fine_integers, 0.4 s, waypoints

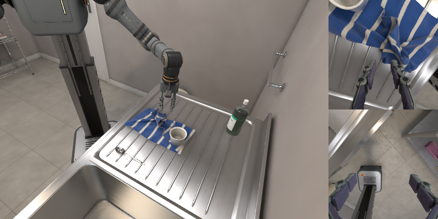R 642 -216 201, 0 0 -100, 0 -100 0, 106. L 474 434 64, 4 -6 -100, -34 -94 4, 33. Camera 1059 226 601, -71 24 -67, 28 96 5
64169,-21554,20051,31403,7,-29,10594,47390,43388,6450,30443,-5328,773,3294

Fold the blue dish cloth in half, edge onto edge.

64160,-21581,20047,31412,7,-12,10597,47092,43264,1699,29724,-8241,569,3294
